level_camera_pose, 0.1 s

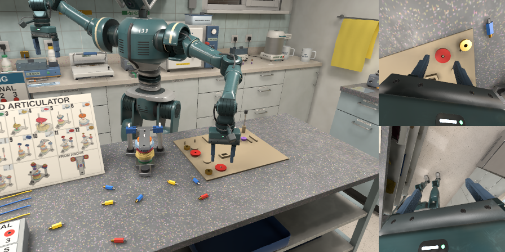R -649 259 1293, 0 100 0, -92 0 40, 110. L 142 548 882, 1 100 1, -100 1 9, 59. Base. Camera 600, 1 43 90, 100 -3 0
R338565573500600500408500540110 L536637471501600501400501509059 B500500500

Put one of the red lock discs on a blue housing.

L535639471501600501400501509059
